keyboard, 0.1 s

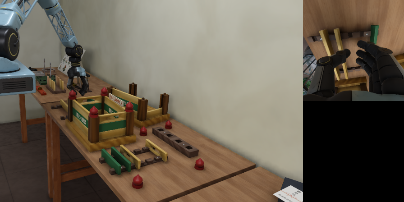R -452 538 1810, 8 100 5, 89 -9 44, 17, tips 0 -21 176, 30 19 178, 0 19 178, -30 19 178. Base. Camera 648, 2 30 95, 100 -7 0

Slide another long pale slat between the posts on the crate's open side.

> a8 f6 s7 q1 x1
